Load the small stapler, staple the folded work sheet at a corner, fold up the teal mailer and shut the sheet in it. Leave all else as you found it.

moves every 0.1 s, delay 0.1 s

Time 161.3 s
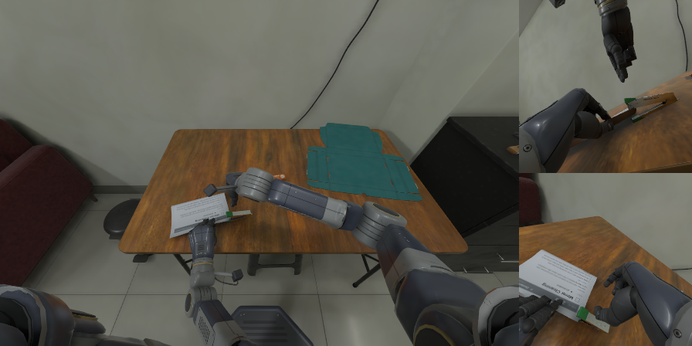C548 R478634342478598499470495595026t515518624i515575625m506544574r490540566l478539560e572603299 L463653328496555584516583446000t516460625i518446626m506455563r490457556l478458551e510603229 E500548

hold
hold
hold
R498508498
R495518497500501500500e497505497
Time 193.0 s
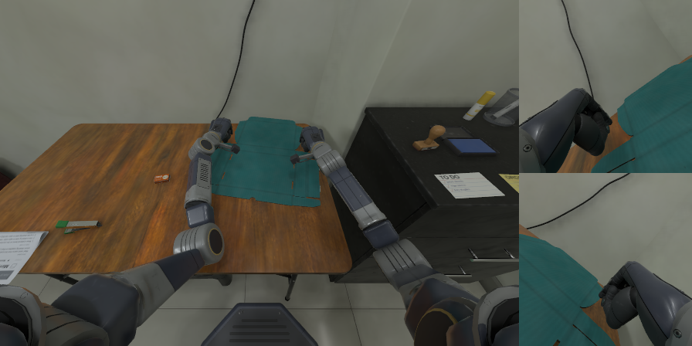C548 R547623404492576564490435575000t521544580i517548625m507543575r490540566l478539560e585615281 L472623418515576563483565426000t521456580i517452625m506456575r490460566l477461560e467612291 E500548

L500499499
hold
L501498499
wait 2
R500499499
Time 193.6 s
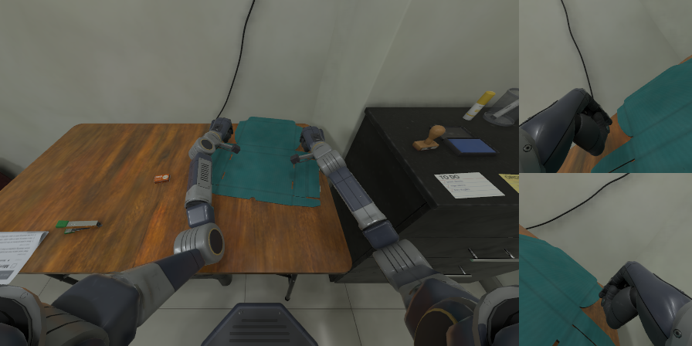C548 R547623404492576565490435575000t521544580i517548625m507543575r490540566l478539560e585615281 L472623418515576563483565426000t521456580i517452625m506456575r490460566l477461560e468612291 E500548

hold
R500501499 L500501499
R500511499 L500510499e500501500
R500521499 L500521499e497503499
R499520500 L500521499e495503498
R499515500 L499515498
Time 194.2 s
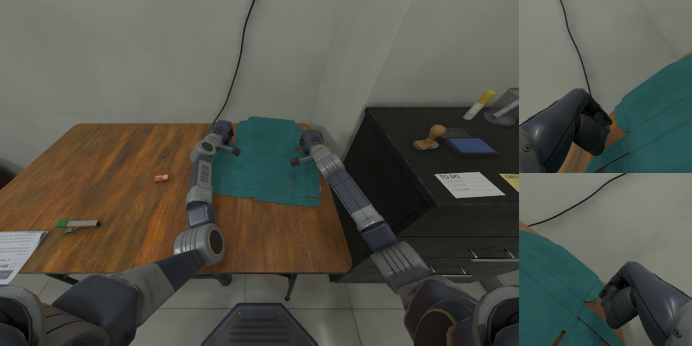C548 R548629404492576564490435575000t521544580i517548625m507543575r490540566l478539560e583617279 L472629418515576563483565426000t521456580i517452625m506456575r490460566l477461560e467613290 E500548

R499511498 L500511498
R498508497 L501508497
R495503497 L503504495
R493501495 L504500492
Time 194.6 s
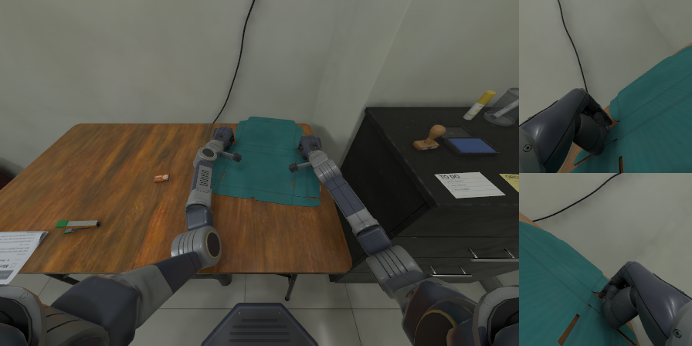C548 R547634404492576565490435575000t521544580i517548625m507543575r490540566l478539560e581619278 L472633418515576563483565426000t521456580i517452625m506456575r490460566l477461560e466614289 E500548

R490500487498500500500 L498499484498500501500
R487499479496499500500 L491499476496499501500
R486499476495499499500i500498499 L486498471495499501500
R486499475494499499500i500497499e504503492 L485499470494499501500
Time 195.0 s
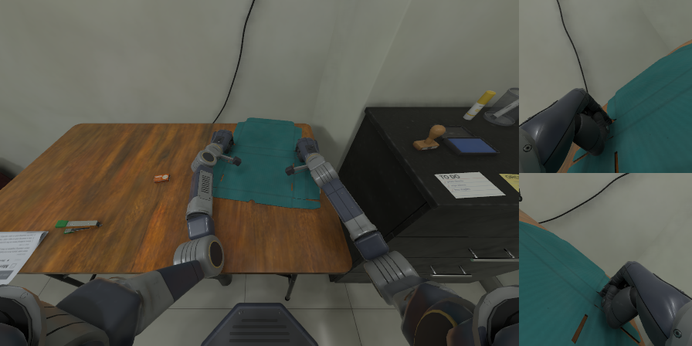C548 R542634398491578562490438578000t521544580i517550625m507543575r490540566l478539560e580622274 L471634409513578561483562424000t521456580i517452625m506456575r490460566l477461560e468619282 E500548

R486500475494499499500e503502492 L486499471494499501500
R487500475494499499500i500498500 L486499472495499501500
R486499475494499499500i501496499 L486499472495499501500
R486499475494499499500 L486499471494499501500
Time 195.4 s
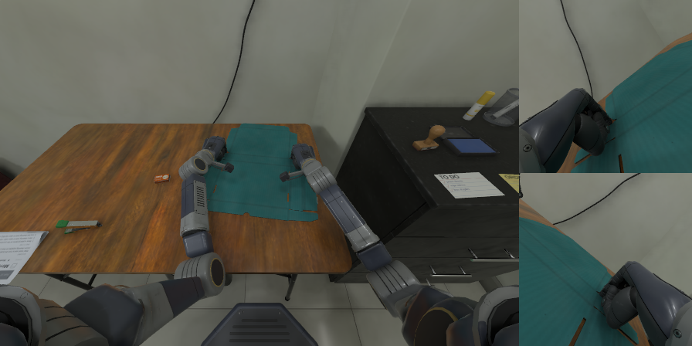C548 R536634387492583554488445583000t521544580i517549625m507543575r490540566l478539560e580624269 L464634397511583554483555418000t521456580i517452625m506456575r490460566l477461560e468624274 E500548

R486500476494499499500 L486499471494500501500
R486500476495499499500i500497499 L486499471494500501500
R486500475495499499500 L486500471494499501500e499506487
R486500475494499499500 L486500471495499501500
